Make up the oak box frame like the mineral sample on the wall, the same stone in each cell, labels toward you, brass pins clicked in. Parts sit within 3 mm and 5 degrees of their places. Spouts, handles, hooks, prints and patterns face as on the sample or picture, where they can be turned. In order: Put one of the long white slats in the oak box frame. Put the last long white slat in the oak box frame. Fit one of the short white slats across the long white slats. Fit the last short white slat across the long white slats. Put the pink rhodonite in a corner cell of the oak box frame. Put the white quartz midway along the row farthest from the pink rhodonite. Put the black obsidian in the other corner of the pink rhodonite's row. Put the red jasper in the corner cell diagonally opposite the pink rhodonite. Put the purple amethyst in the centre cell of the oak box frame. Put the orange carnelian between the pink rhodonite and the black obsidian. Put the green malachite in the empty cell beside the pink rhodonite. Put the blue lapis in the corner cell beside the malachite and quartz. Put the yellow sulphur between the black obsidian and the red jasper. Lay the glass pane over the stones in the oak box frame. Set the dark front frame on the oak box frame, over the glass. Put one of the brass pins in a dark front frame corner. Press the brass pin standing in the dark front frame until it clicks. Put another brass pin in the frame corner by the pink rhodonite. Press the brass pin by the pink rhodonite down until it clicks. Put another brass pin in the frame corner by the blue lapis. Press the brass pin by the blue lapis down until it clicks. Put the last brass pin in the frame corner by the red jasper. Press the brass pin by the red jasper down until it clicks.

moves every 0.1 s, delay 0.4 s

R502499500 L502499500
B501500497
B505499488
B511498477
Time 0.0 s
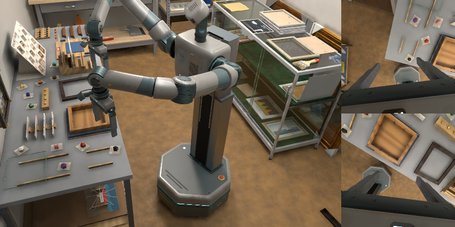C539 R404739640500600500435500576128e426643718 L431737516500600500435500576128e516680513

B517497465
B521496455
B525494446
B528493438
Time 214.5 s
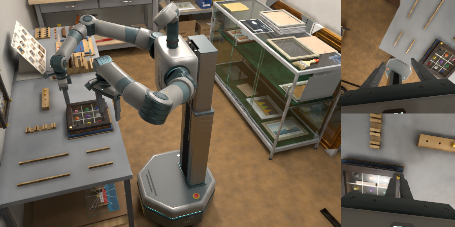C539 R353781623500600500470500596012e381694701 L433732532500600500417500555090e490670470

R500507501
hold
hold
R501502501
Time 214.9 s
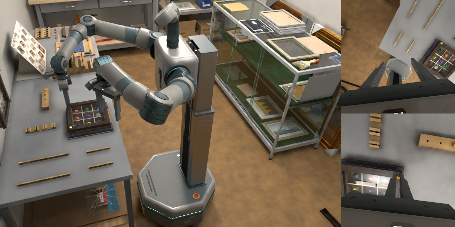C539 R353783622500600500470500596012e381695701 L433732532500600500417500555090e490670470

R501500501500500500510
R501499501
hold
hold
R502497501
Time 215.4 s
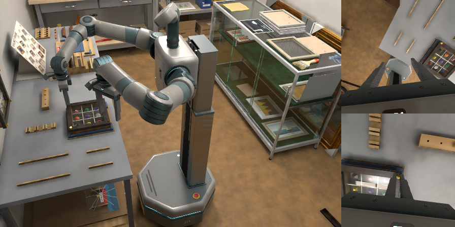C539 R353783622500600500470500596012e381695700 L433732532500600500417500555090e490670470

R502491501
R501485501
R501486501
hold
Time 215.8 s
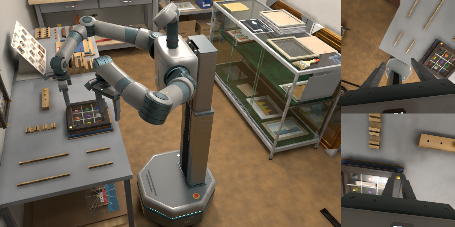C539 R353784622500600500470500596022e381695701 L433732532500600500417500555090e490670470

hold
hold
R500499501500500500478
hold
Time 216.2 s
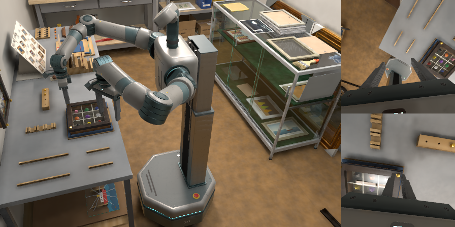C539 R353780623500600500470500596022e382693701 L433732532500600500417500555090e490670470

hold
hold
R501501500
R501504500
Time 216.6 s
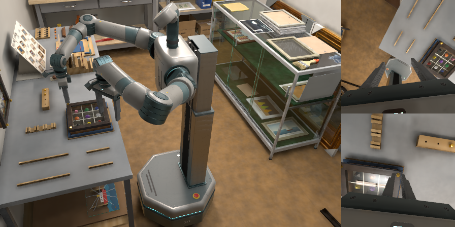C539 R353779623500600500470500596005e382693701 L433732532500600500417500555090e490670470

R501507501
R501508501
R501508501
R501508501
R501511501
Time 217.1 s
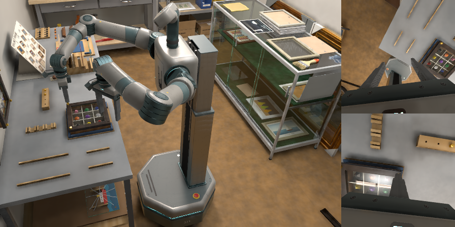C539 R353780622500600500470500596000e382694701 L433732532500600500417500555090e490670470

R501514501e498506495
R501514502
R501514502
hold
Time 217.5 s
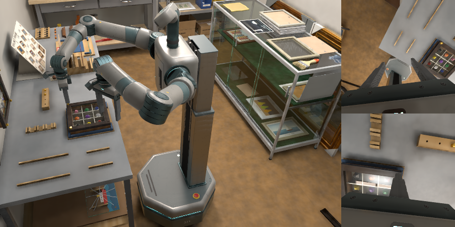C539 R353782622500600500470500596000e381695701 L434732532500600500417500555090e490670470

hold
hold
hold
R499496502
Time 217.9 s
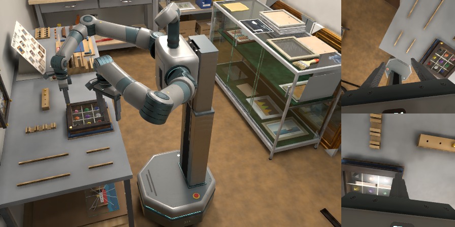C539 R353783622499600500470500596000e381695700 L434732532500600500417500555090e490670470

R495485505500500500528
R480481516
R467484528
R456492536e502503511
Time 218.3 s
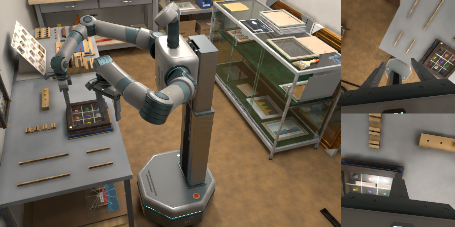C539 R353783622500600500470500596000e381695700 L434732532500600500417500555090e490670470

R452497539e501506508
R449500539e500508504
R449500539e498510499
R450500539e497510495
